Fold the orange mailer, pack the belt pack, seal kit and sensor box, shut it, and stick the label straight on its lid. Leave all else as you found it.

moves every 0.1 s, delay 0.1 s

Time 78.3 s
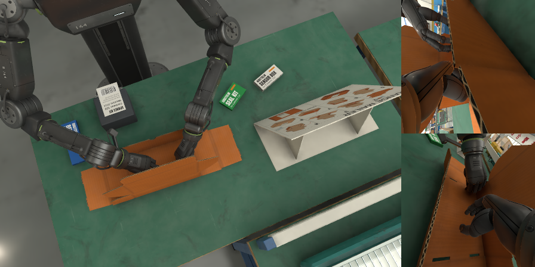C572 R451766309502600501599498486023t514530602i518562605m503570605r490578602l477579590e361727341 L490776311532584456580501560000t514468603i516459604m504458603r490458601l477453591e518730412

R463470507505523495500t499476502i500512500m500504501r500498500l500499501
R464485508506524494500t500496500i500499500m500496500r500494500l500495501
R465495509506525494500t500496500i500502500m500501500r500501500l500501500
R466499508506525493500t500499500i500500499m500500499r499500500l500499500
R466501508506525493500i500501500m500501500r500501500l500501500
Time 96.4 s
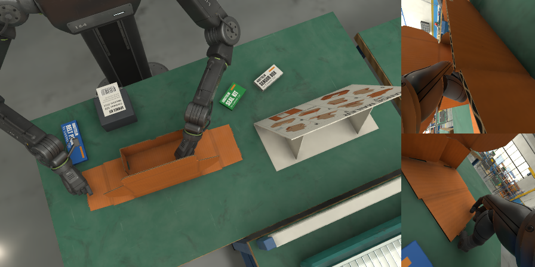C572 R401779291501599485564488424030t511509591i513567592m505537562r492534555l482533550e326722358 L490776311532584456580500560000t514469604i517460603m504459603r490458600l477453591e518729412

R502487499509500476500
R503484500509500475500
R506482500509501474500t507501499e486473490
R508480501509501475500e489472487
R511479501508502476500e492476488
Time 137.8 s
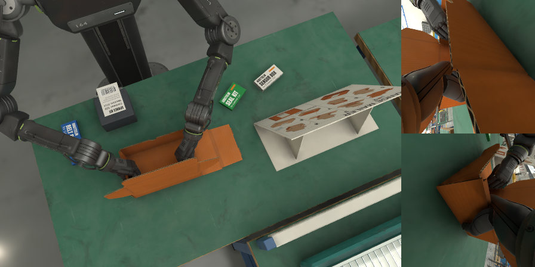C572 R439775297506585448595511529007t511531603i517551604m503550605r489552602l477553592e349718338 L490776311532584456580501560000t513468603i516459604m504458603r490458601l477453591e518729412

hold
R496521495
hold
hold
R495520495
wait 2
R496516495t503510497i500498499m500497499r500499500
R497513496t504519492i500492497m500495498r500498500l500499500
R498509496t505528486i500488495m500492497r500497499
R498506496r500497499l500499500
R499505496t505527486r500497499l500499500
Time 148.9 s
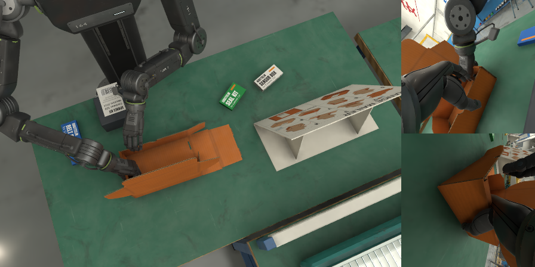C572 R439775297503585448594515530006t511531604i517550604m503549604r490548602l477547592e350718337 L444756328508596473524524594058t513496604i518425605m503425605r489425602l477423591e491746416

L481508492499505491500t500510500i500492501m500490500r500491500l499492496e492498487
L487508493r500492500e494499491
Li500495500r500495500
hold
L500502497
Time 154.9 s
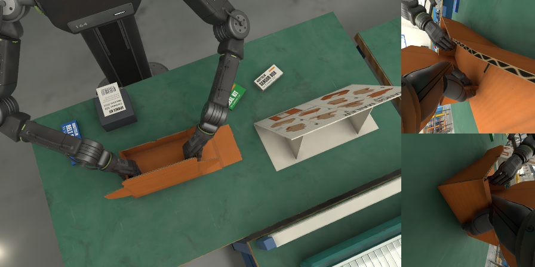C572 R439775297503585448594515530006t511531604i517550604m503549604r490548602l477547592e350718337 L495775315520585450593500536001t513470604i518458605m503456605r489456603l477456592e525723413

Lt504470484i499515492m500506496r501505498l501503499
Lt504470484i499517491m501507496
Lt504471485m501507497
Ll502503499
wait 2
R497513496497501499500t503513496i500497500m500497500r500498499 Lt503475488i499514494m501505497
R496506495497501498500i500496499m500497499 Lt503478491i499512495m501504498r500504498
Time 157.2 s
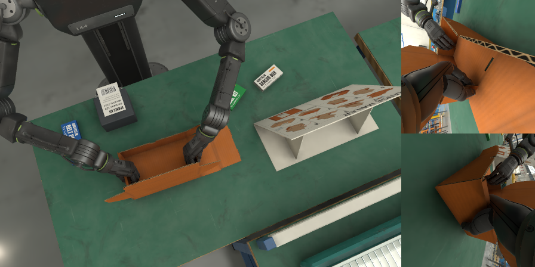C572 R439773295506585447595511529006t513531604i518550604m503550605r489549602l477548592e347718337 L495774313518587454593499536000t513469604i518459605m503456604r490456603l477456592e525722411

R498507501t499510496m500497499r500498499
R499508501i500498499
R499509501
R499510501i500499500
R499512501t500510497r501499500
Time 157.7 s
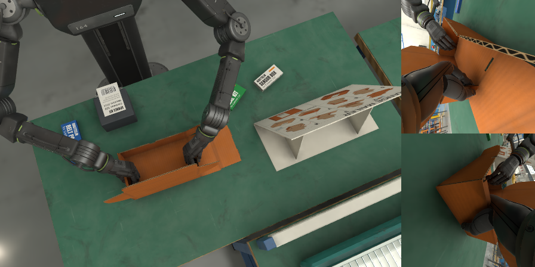C572 R439774295507585447595511529006t512531604i517549604m503549605r489549602l477548592e348718338 L495774314518587454593499536000t513470605i518459605m503456604r490456603l477456593e525722411

R498514500t500510497
R498516500t502510497i500499499
R498518500 Lt503485494i499505498l501505498
hold
hold
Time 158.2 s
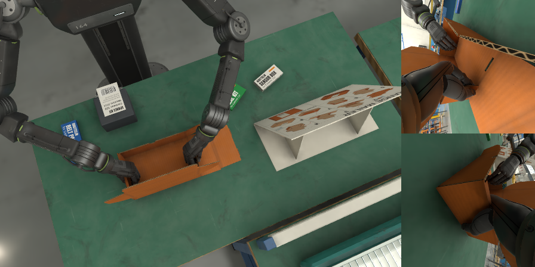C572 R439775296507585448595510529006t511530604i517549604m503549605r490549602l477547592e348718338 L495774314518587454593499536000t513469604i518459605m503456604r490456603l477456592e525722411

hold
Rt503512496i500498500 L501505499
R498515499t503510497 L500509499499499500500
R498507498t501503499i500499500m500499500 L500512499498498500500
R499498497t500499500i500501500m500501500r500501500 L500514499497498499500
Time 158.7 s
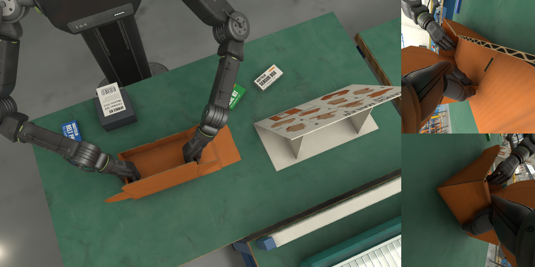C572 R439775296506586449595510529006t510530604i517549604m503549605r490549602l477547592e349718337 L495775314518587454593499536000t513469604i518459605m503457604r490456603l477457592e524723411

R499488496497499499500i500502500l500501500 L500515498
R499478495t500501500i500500499 L500517499498499499500t502485494i499506497l500502500
R498466497501504499500t501500500i500501500r500501500l500501500 L501517499499499500500
R496458500506509499500t500498500i500502500m500502500r500502500l500503500
R494451502511515499500t501490500i500510500m500508499r500507499l501507500
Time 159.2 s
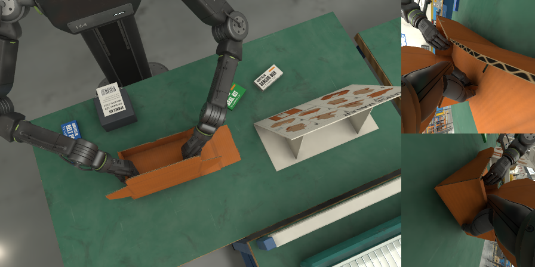C572 R439770295507585448595510529010t510529604i517551604m503551605r490551603l477550592e348716337 L494775314520584450593500537000t512471604i518461604m503458604r490458602l477458592e524724412

R491448503514519498500t501496500i500505500m500503499r500503499l499505499
R487453500516520497500t501493500i500510500m500506498r500506498l498509499
R483462497517520497500t501496500i500505501m501502499l499506499
R479473492518520496500t501491501i500509501m501505499r500506499l500508500
R478482490518519495500t501495500i500503500m500502500r500502500l500502500
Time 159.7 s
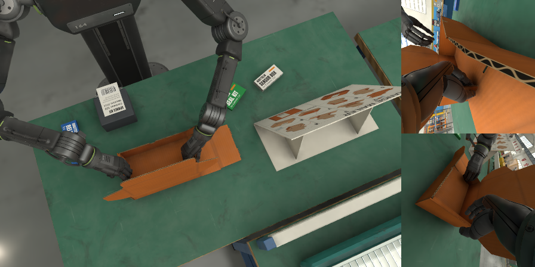C572 R434752297499593463600504509029t511521604i517563605m503561604r490561601l477563591e343711335 L494776313520584450593500537000t512471604i517462603m503458603r490458602l477458592e524724412

R477487488518519495500t501492500i500506500m500506501r500505501l500504500
R476489487519518495500t501497500i500501500m500501501r500501501l500502500
R476490486519518495500t500495500i500503500m500504500r500504500l500503500
R476491486519518495500t500497500i500501500m500502500l500503500
R476491486519518495500t500496500m500503500r500503500
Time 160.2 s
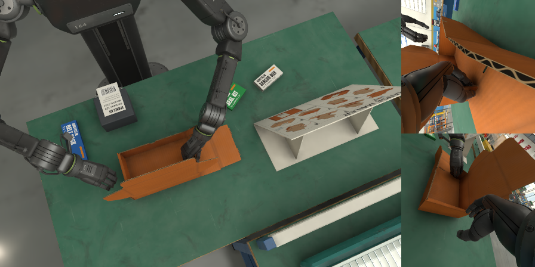C572 R425746294500599487599498484043t513513605i517569605m504567605r490567602l477568591e338707336 L494776313520584450593500537000t512471604i517462603m503458603r490458602l477458592e524724412

R475491487518518495500m500502500r500502500l500503500
R476491487518518495500m500502500r500502500l500503500
R479492486517518495500t500499500l500501500
R485494484516518494500l500501500e493493501
R493497481514518493500
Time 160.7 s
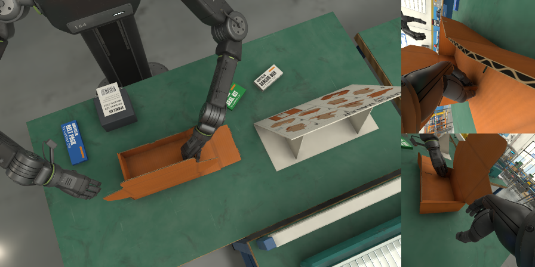C572 R414742289508599513591498458049t512509605i517570605m503570605r490571602l477572591e333705338 L494776313520584450593500538000t512471604i517462603m503458603r490458602l477458592e524724412

R501500478512519492500
R507502475511520491500
R510504473511521491500
R511504473511522491500
R511504473511522491500
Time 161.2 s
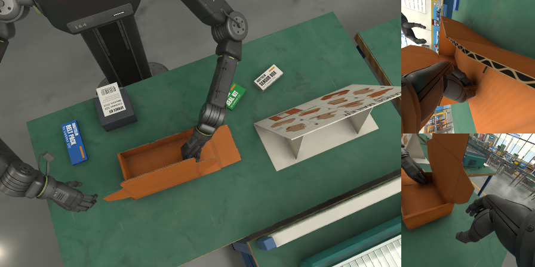C572 R415741281524594525577498436049t512509605i517570605m503570605r490571602l477573591e334705337 L494776313520584450593500538000t512471604i517462603m503458603r490458602l477458592e524724412

R513505475510521491500
R520505482508517493500
R527504492506513495500
R529503505504508497500
R527503516
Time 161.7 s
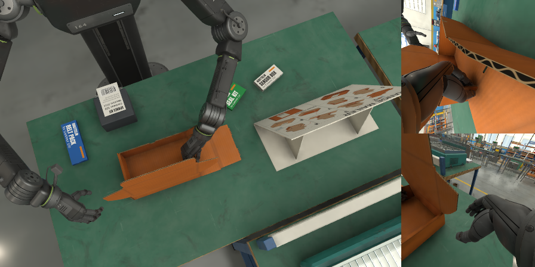C572 R422742275539587528559500419049t512509605i517570605m503570605r490571602l477573591e340708335 L494776313520584450593500538000t512471604i517462603m503458603r490458602l477458592e524724412

R517502527
R508502536
R506501541
R510502543
R520501540
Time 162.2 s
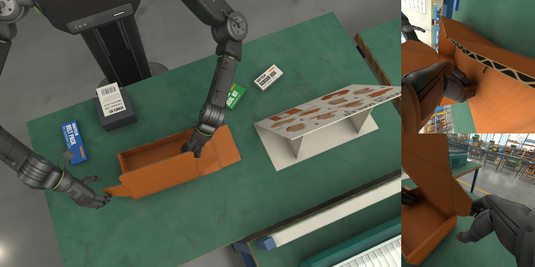C572 R426743285541587528557500418050t512509605i517571605m503570605r490571602l477573591e337709338 L494776313520584450593500538000t512471604i517462603m503458603r490458602l477458592e524724412

R529502536i501498500
R536502527
R538502519i502499500
R530501510
R519501504
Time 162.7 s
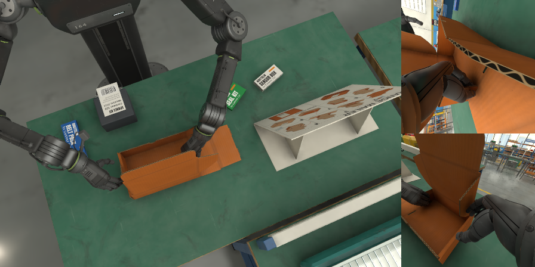C572 R437743299541587528557500418050t512508605i517570605m503570605r490571602l477573591e338712339 L494776313520584450593500538000t512471604i517462603m503458603r490458602l477458592e524724412

hold
hold
Ri501501501
hold
hold
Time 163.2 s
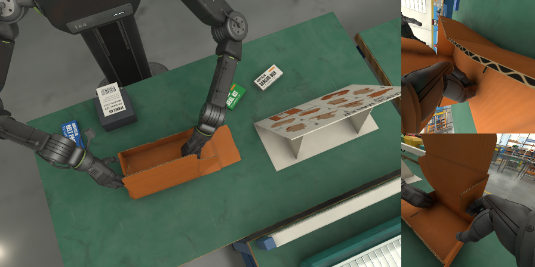C572 R439743300541587528557500418049t512508605i518570606m503570605r490571602l477573591e341714338 L494776313520584450593500538000t512471604i517462603m503458603r490458602l477458592e524724412

Ri501501500
R503501499500499500500r500499500l500499500
R502501503497495502500i500500499m500499500
R501501507494491504500t500502500i500499500m500498500r500498500l500498500
R500501512491486506500t500505500i500499500
R499500514489483508500t501511499i500495500m500497500l500498500e495490496
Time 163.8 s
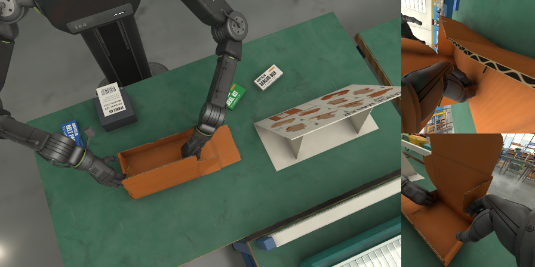C572 R439743301539588528560499420048t512509605i518569605m503570605r490570602l477572591e341713338 L494776313520584450593500538000t512471604i517462603m503458603r490458602l477458592e524724412

R501501514488482508500t501515498i500493499m500496499r500499500
R503502511487482507500t500498500i500501500m500499500
R507505508487482507500m500501500
R510507506486481507500t499493501m500500501r500498500l500499500
R512509506485480507500t500496500m500501500r500499500
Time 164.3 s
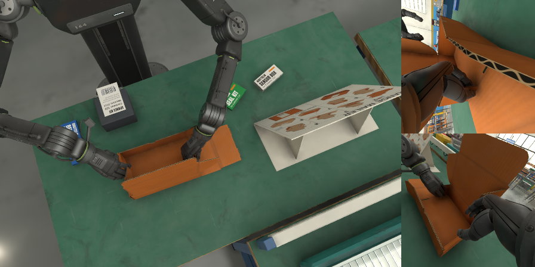C572 R439743306524595518578492438041t513514604i517567605m503567605r490568602l477570591e340711337 L494776313520584450593500538000t512471604i517462603m503458603r490458602l477458592e524724412

R513510505485479507500t500499500i501500500
R514510505485479507500t500499500i500499500m500501500
R514510505485479507500
R513510505485479507500m500499500
R513510505484479507500t500501500m501500500r500499500
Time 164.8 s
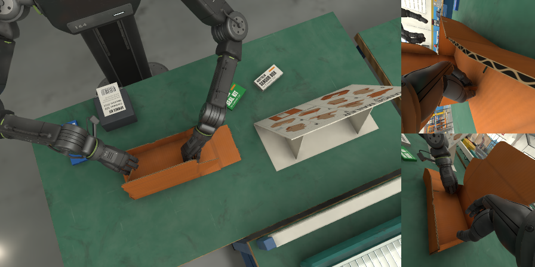C572 R442747308512599503593490464043t512512604i518567605m503567605r490567602l477569591e344711334 L494776313520584450593500538000t512471604i517462603m503458603r490458602l477458592e524724412

R513510505484479507500m500499500
R513510505484479507500l500499500
R513511505485478506500i500499500
R513514505485479506500m500499500
R513526503487482505500
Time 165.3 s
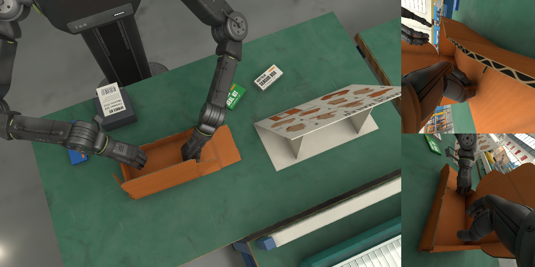C572 R446751310505599484600494494042t513512604i517566605m503566605r490566602l477567592e349711332 L494776313520584450593500538000t512471604i517462603m503458603r490458602l477458592e524724412

R514541501490487504500
R514552498494492503500
R513557497
R510552496
R507544497
